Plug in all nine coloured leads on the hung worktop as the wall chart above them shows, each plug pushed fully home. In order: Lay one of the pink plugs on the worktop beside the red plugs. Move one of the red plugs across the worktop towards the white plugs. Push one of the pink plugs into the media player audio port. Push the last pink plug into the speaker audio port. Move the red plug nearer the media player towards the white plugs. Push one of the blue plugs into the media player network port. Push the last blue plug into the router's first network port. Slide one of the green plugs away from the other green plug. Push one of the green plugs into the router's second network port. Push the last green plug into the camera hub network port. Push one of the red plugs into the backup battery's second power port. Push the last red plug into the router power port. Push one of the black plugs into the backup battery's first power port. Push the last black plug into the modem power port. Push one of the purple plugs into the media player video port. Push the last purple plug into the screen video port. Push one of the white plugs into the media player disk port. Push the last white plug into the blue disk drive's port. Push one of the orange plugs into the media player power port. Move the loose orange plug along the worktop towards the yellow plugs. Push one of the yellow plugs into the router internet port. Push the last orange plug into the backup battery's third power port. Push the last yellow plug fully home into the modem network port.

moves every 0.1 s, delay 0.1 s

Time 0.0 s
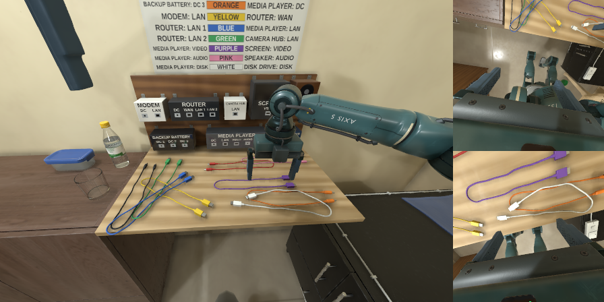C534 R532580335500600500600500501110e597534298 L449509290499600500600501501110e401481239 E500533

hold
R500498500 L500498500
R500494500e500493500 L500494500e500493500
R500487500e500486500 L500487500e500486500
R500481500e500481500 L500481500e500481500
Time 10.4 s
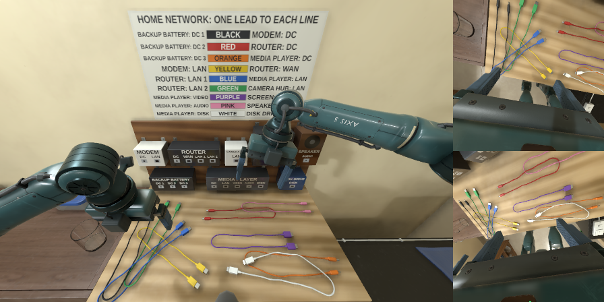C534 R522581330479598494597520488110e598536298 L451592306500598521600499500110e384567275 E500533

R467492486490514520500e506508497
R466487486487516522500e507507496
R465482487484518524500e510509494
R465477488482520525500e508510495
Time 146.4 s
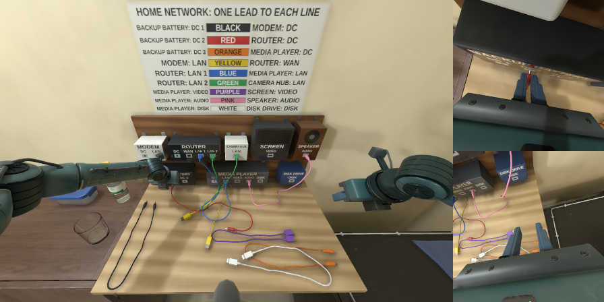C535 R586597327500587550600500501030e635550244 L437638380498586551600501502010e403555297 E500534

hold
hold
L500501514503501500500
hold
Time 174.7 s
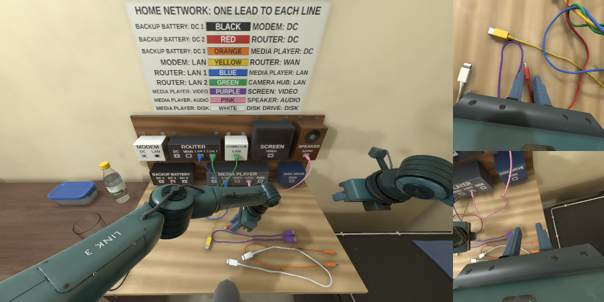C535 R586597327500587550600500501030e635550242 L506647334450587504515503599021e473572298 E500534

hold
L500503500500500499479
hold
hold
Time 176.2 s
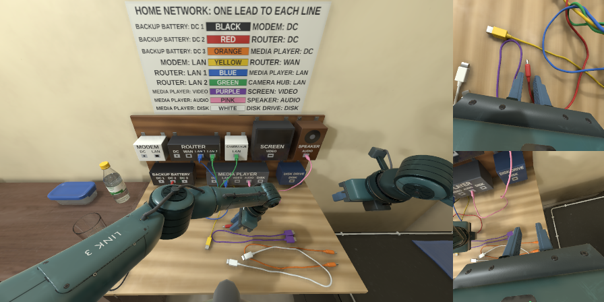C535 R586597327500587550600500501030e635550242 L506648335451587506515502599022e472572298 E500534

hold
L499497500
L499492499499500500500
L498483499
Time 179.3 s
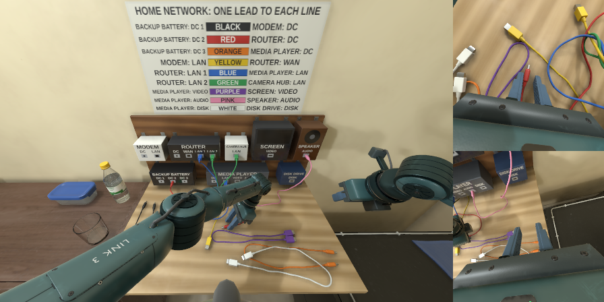C535 R586597327500587550600500501030e635550243 L502648335451586486475502597022e479573294 E500534

L500503500500500500478
hold
hold
hold
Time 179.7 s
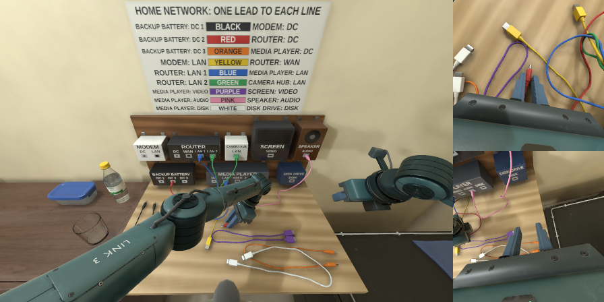C535 R586597327500587550600500501030e635550242 L502648336451586486475501597011e480573294 E500534

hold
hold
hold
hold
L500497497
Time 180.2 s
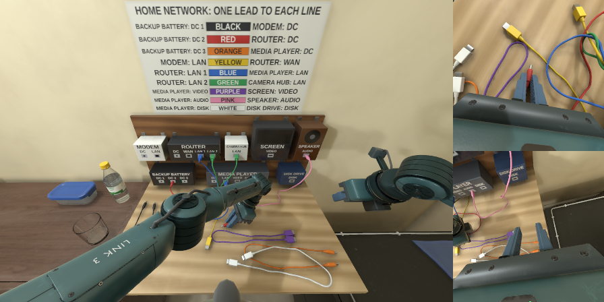C535 R586597327500587550600500501030e635550242 L502648336451586486475501597010e480573294 E500534

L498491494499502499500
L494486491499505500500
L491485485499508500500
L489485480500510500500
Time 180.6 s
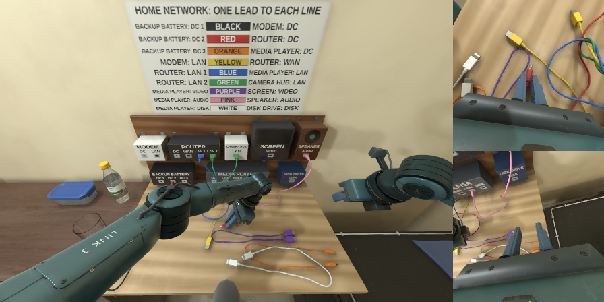C535 R586597327500587550600500501030e635550242 L501644333451586488481503598010e471572298 E500534

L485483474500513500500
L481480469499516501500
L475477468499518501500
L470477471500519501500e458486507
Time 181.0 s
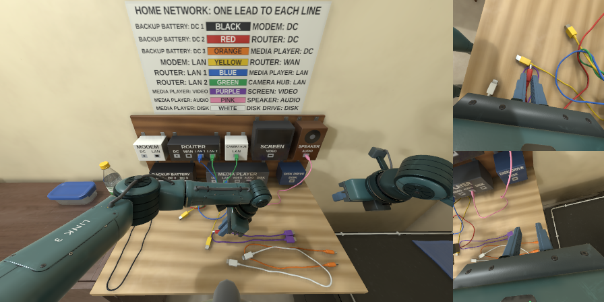C535 R586597327500587550600500501030e635550242 L494636321450586499501502600010e453570304 E500534

L465477474500519500500e459474508
L461477476499519500500e460464507
L458477481499519501500e460464503
L456477488499519501500e457469497
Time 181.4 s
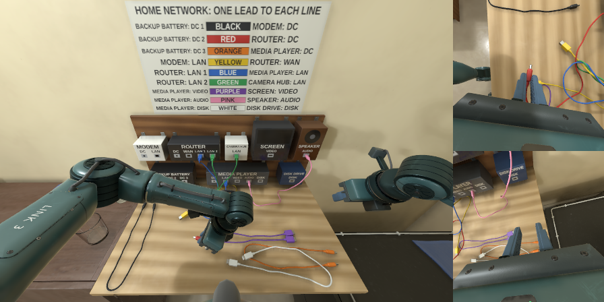C535 R586597327500587550600500501030e635550242 L479626310452587514530501595010e436560307 E500534

L455478497499519501500e453472492
L454478505499519500500e449471486
Re500501500 L454478510500519500500
L454477513500519500500
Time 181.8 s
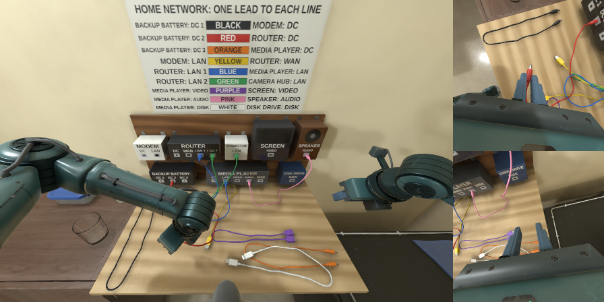C535 R586596327499587550600500501030e635550242 L460615310458587526555502583010e415546303 E500534

L460479518500519500500
L467482523500519500500
L480485533500520500500e469492473
L492488543500520500500e484497484
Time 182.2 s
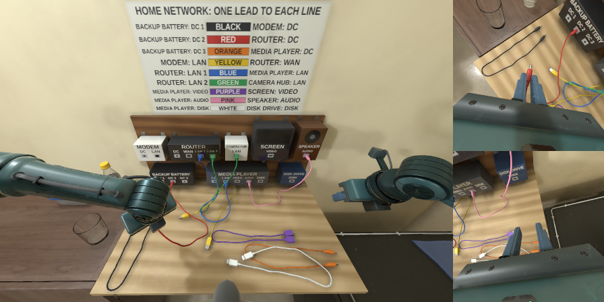C535 R586598327500587550600500501030e635550242 L445608318467587537577502564010e394538290 E500534

L502491550501519500500e495497495
L507492554501519500500e501495501
L509493554501520499500e505496504
L509493554501520499500e507498506
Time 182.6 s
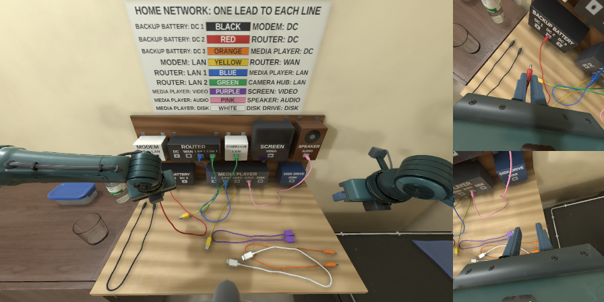C535 R586597327500587550600500501030e635550242 L445604339478587545591502541010e390536286 E500534

L509493553501520499500e509499508
L510494553500519499500e511500510
L508494547500516499500e513500511
L506495539501513499500
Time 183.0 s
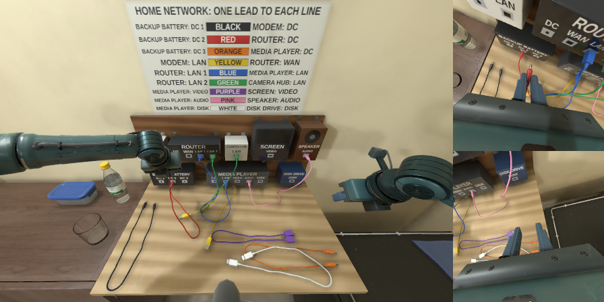C535 R586598327500587550600500501030e635550242 L448602362493586550599501514010e394535290 E500534

L503497528501509499500
L502499519500506500500
L501499510
hold
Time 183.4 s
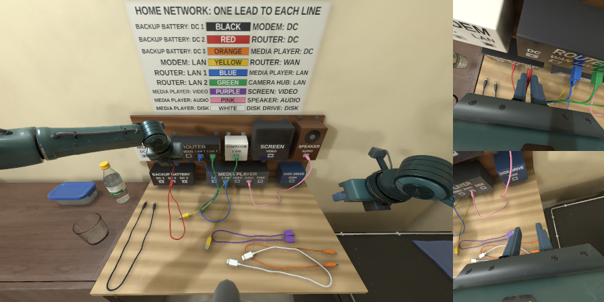C535 R586597327500587550600500501030e635550242 L449600373499586551600500502010e397536293 E500534

hold
hold
hold
hold
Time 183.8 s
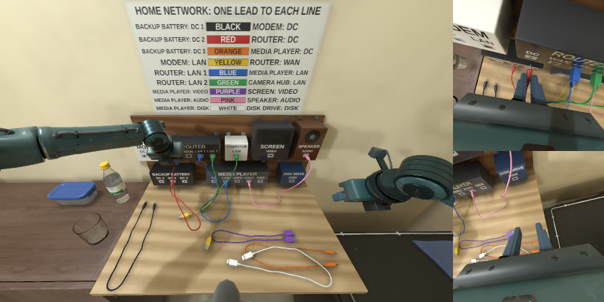C535 R586597327500587550600500501030e635550242 L449600373499586551600500502010e398536293 E500534

hold
hold
hold
hold
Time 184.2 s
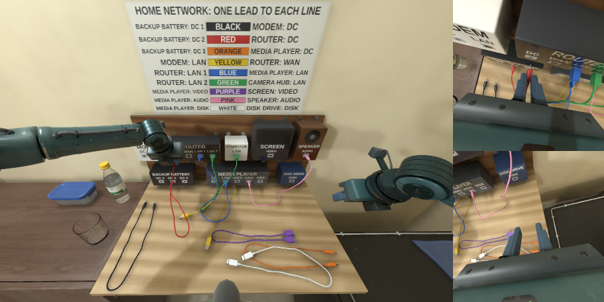C535 R586597327500587550600500501030e635550242 L449600373499586551600500502010e398536293 E500534

L500500501
L500499503
L499499504499500500500
L498499504498500500500
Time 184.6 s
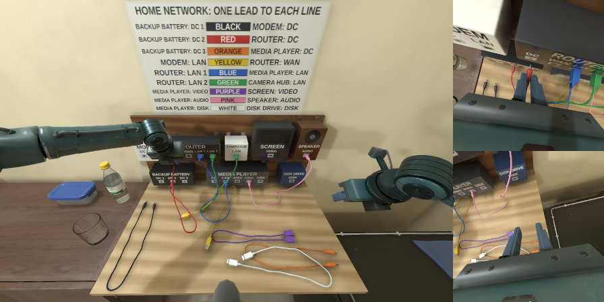C535 R586597327500587550600500501030e635550242 L449600374499586551600500502010e398536293 E500534

L498499505
L499499505
L499499505
L499499505
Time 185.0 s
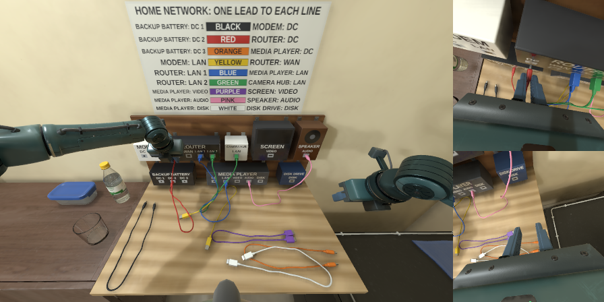C535 R586597327500587550600500501030e635550242 L449600376499587549600501502010e399536294 E500534

L500500506
L500501507
L500501507
L500501509
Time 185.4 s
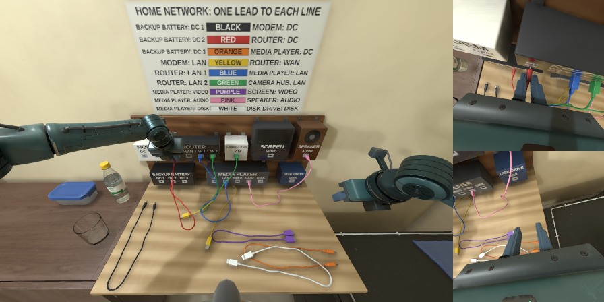C535 R586597327500587550600500501030e635550243 L448599377498587549600501502010e400536295 E500534

L500501510500500499500
L500502511
L500502511
L500502512
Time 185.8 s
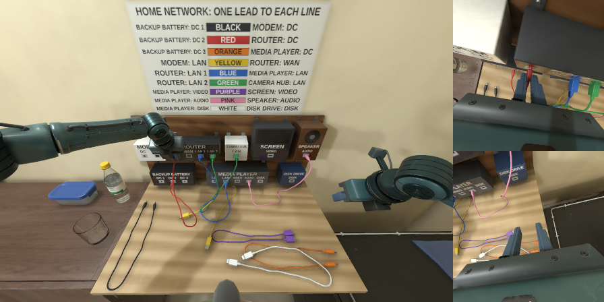C535 R586597327500587550600500501030e635550243 L448599379499588548600500502010e402537297 E500534

L500502514
L500502503500500500500
L500502503502500500500
L501502503
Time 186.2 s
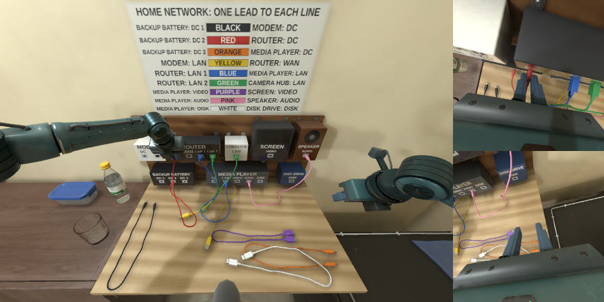C535 R586597327500587550600500501030e635550243 L448599379499588547600500502010e402537296 E500534

hold
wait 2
L500501501500500500500
hold
hold
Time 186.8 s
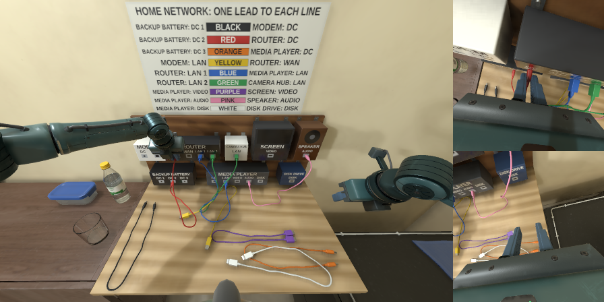C535 R586597327500587550600500501030e635550243 L448599379498588548600501502010e401537296 E500534

hold
L500500500
hold
hold
hold
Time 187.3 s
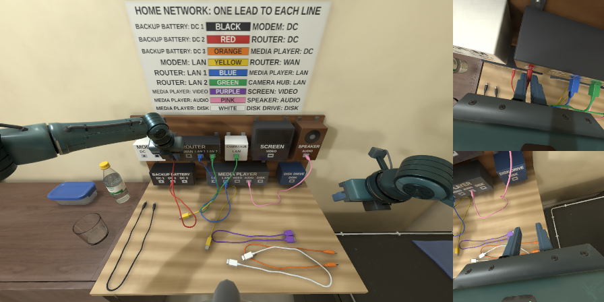C535 R586597327500587550600500501030e635550242 L448599378499588548600501502010e401537296 E500534

L500500500500500500512
hold
hold
hold
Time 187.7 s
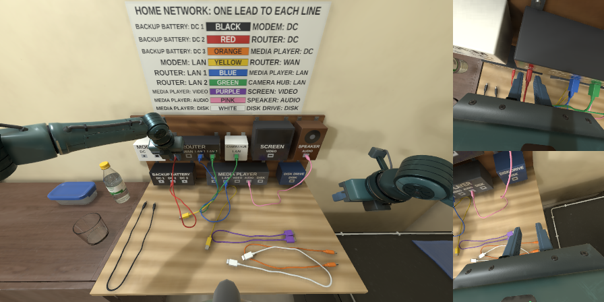C535 R586597327500587550600500501030e635550242 L448599378499588548600501502022e401537296 E500534

hold
L500498499
L501495496501500500500
L500491486
L500489472
L494496463500499500500
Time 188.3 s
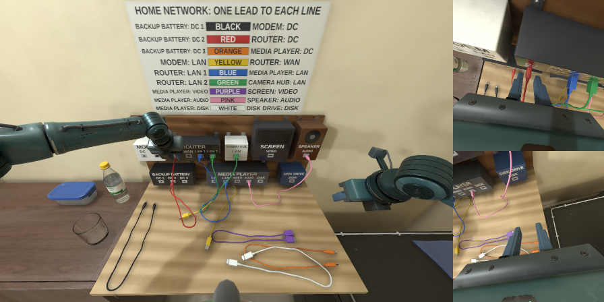C535 R586598327500587550600500501030e635550242 L448597376498587548600501502022e399536294 E500534

L486510458500497500503
L479523458500494500500e472505475
L476529461499493500500
L475531464499493500500
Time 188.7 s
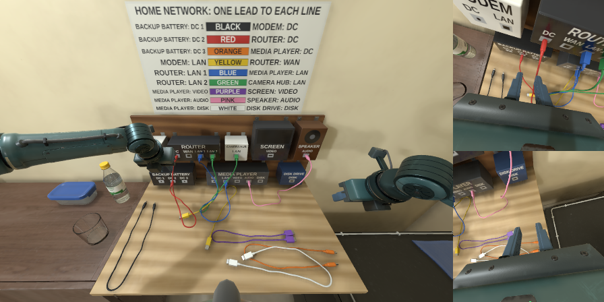C535 R586597327500587550600500501030e635550242 L443600359497587549600500506025e389536285 E500534

L474533465499493500500
L473534465500493500500
L473534465500493501500
L475536472500493501500
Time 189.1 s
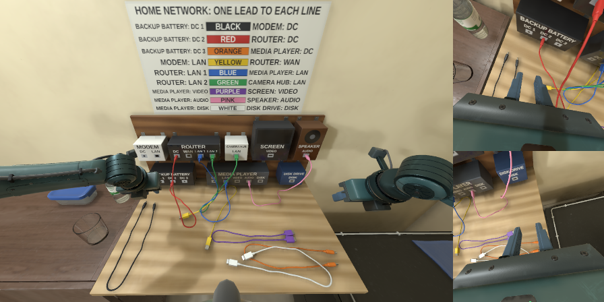C535 R586597327500587550600500501030e635550242 L432614344492587548599500517025e380542275 E500534

L477540483499494500482e494513489
L484540504499496500500e503510505
L492535527500498500500e514511521
L498528539e520512528
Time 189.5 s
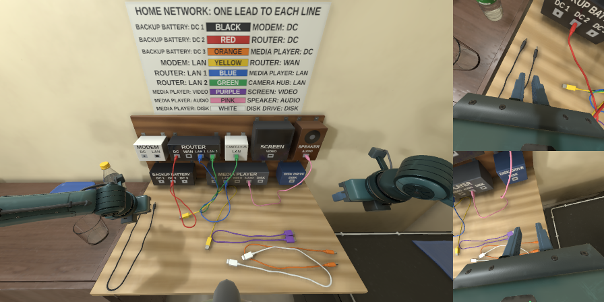C535 R586597327500587550600500501030e635550243 L423630337487588546597501525011e377548271 E500534

L500520540500500500520e520508526
L500512531
L501505522
L500502512
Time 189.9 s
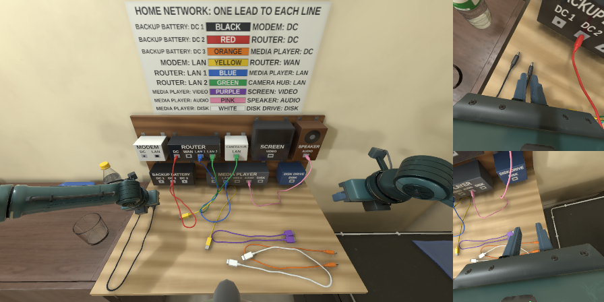C535 R586598327500587550600500501030e635550242 L422640352487588546597501525014e385552281 E500534

hold
L500500501
hold
hold
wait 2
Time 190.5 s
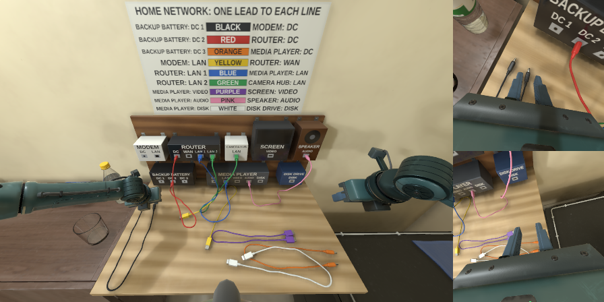C535 R586598327500587550600500501030e635550242 L422640355487588546597501525024e386552283 E500534

L500504500
L500508500500501500500
L500512500
L500513500
L500513500
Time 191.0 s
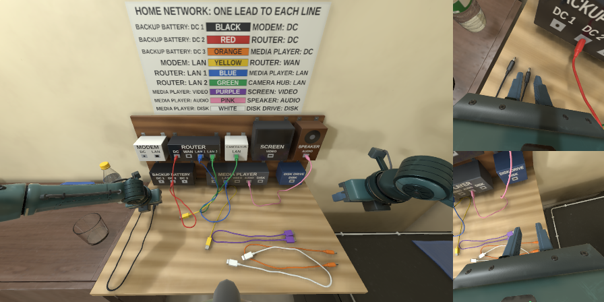C535 R586598327500587550600500501030e635550242 L422643355487588547597501524024e387554283 E500534

L500510500
L500507500
L500505500
L500503500
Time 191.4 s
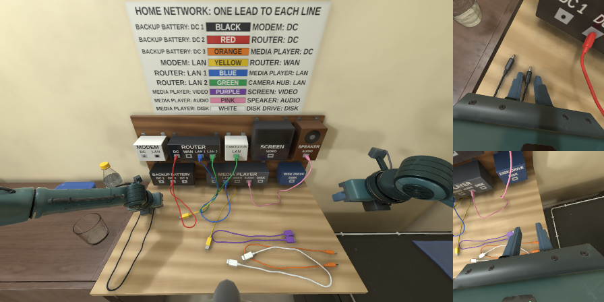C535 R586598327500587550600500501030e635550242 L422648355487588547597501524024e388557284 E500534

hold
hold
L500503500500500500476
hold
hold
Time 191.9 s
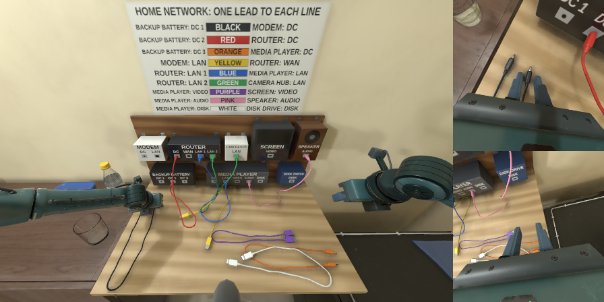C535 R586598327500587550600500501030e635550243 L423648356488587547597500524021e388557284 E500534

hold
hold
hold
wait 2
L497497499
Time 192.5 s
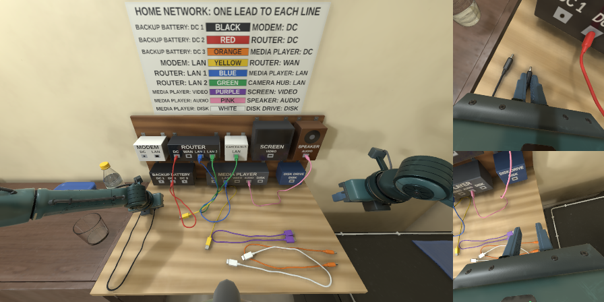C535 R586598327500587550600500501030e635550243 L423648356488587547597500524010e388557284 E500534

L497489500e497491499
L500475504500502500500e495484498
L502467507500505500500e494481497
L504473515501511500500
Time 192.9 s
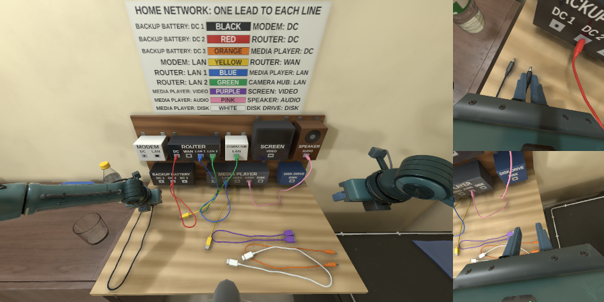C535 R586597327500587550600500501030e635550242 L423641356488587547597501522010e387553283 E500534

L505484524501515499500
L504495530501514499500
L503503529501509500500
L502507523501504500500
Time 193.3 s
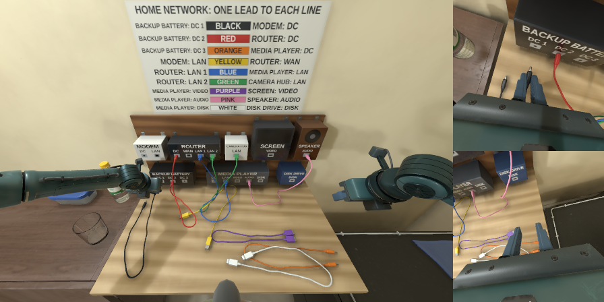C535 R586597327500587550600500501030e635550242 L424635366498587550600500504010e388549285 E500534

L501506516501502500500
L500503508
hold
hold
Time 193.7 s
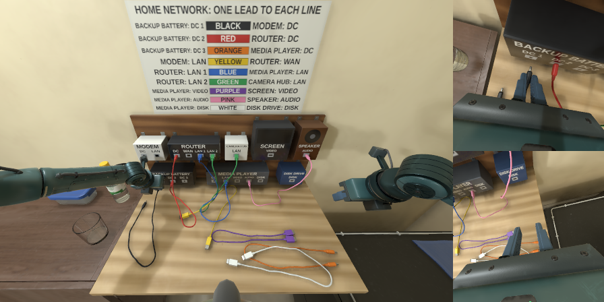C535 R586597327500587550600500501030e635550242 L424637372499586550600500501010e392551288 E500534

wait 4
L500500501
L499500503
L498500505
L498499505
L498499505
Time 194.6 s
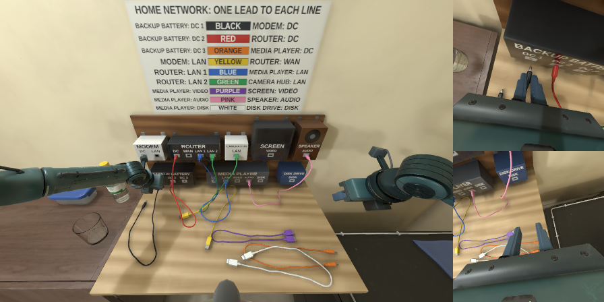C535 R586597327500587550600500501030e635550242 L424637373499586550600500501010e392551289 E500534

L499499505e505497505
L499500506e504498503
L499500506e504499503
L500501505e503502502
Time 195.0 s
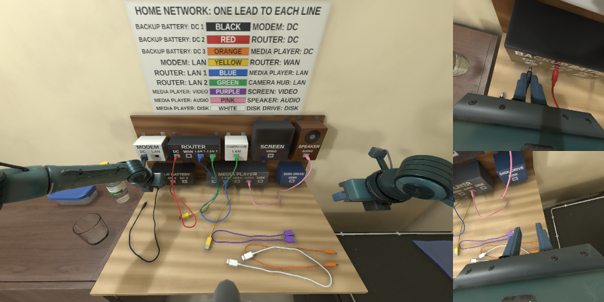C535 R586597327500587550600500501030e635550242 L423637376499586551600500501010e394551290 E500534

L500500506e504501503
L500500506
L500500507
L500500508
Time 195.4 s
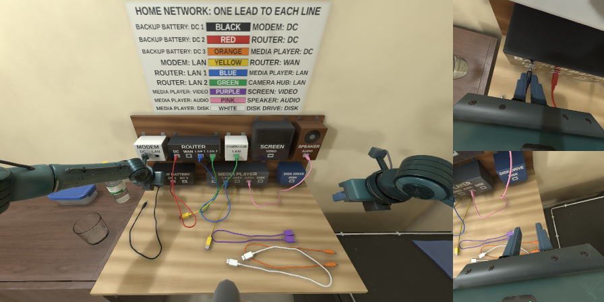C535 R586597327500587550600500501030e635550243 L423637378499587550600500502010e395552292 E500534

L500500509
L500500511
L500501512
L500501510
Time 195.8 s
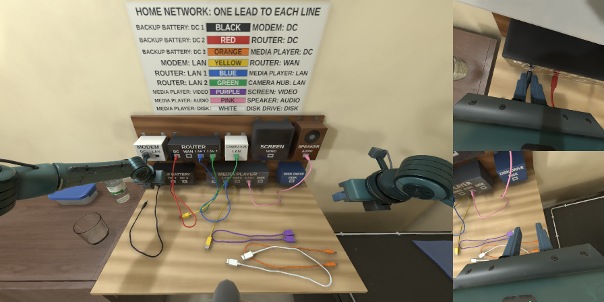C535 R586597327500587550600500501030e635550243 L423637379499587550600500501010e397552293 E500534

L500501501501500500500
hold
hold
hold
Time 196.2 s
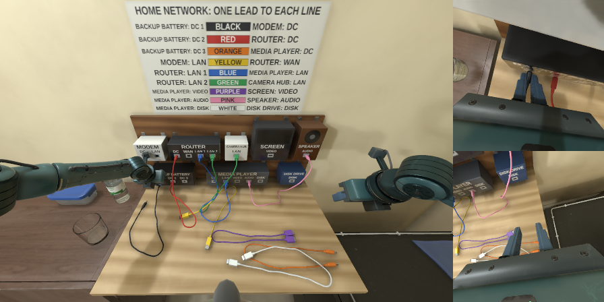C535 R586597327500587550600500501030e635550242 L423637379499587550600500502010e396552292 E500534

hold
hold
L500501500
hold
hold
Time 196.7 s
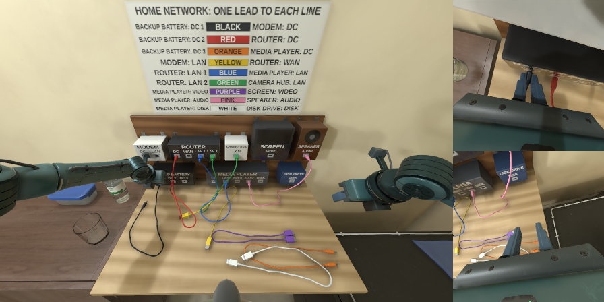C535 R586597327500587550600500501030e635550243 L423637379499587550600500501010e396552292 E500534

hold
L500501500499500500512
hold
L500500501500500500500
hold
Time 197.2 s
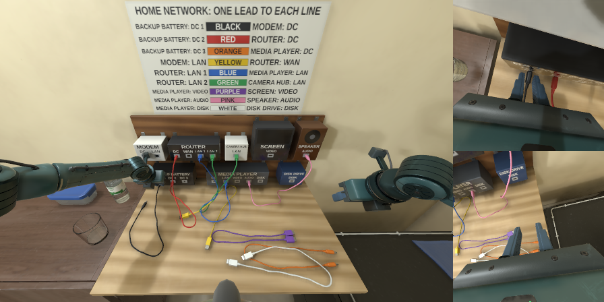C535 R586597327500587550600500501030e635550242 L423637379499587549600500501021e397552292 E500534

L500498499
L500495497
L500490493
L500481486501500500500
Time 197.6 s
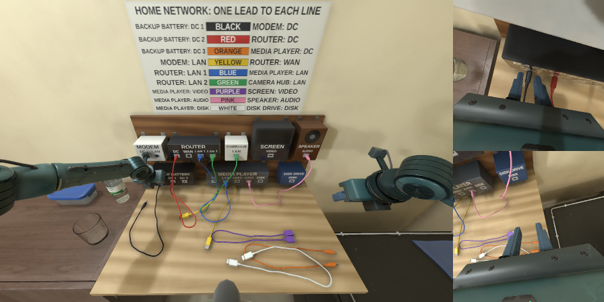C535 R586597327500587550600500501030e635550242 L423636378499587550600500501022e396552292 E500534

L500473479
L500466473
L501465468499500500503
L501468463e477482473
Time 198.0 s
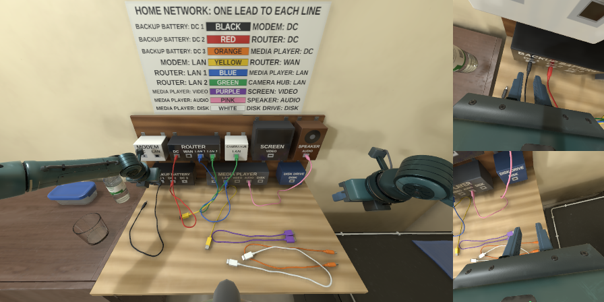C535 R586597327500587550600500501030e635550242 L423626370499586551600500501022e388546285 E500534

L497479463e479489473
L488502474e485497479
L481522488e492507489
L477535503499500500500e499511500
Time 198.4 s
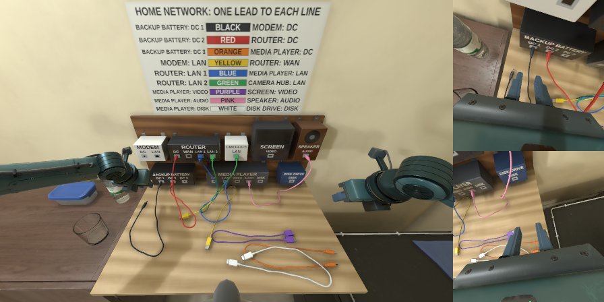C535 R586598327500587550600500501030e635550243 L421618357499586550600500501025e379541274 E500534

L478539510499500500500
L484538507499500500500
L489533501
L494523497
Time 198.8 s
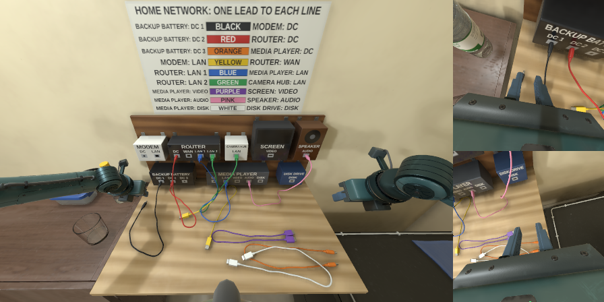C535 R586597327500587550600500501030e635550242 L413633358499587549600500501025e380547276 E500534

L497513497
L500505499
L500501500
hold
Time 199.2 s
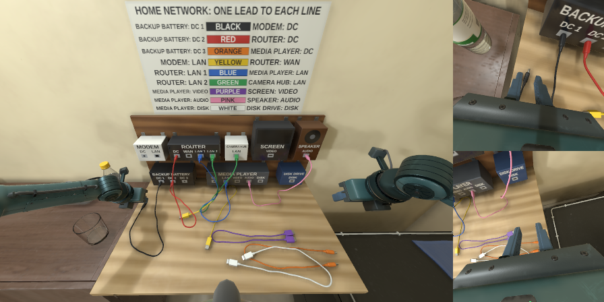C535 R586597327500587550600500501030e635550242 L411640357499587549600500501025e381550276 E500534

hold
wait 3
L499502500500504500497
L498504500500508500500
L498510499500508500500
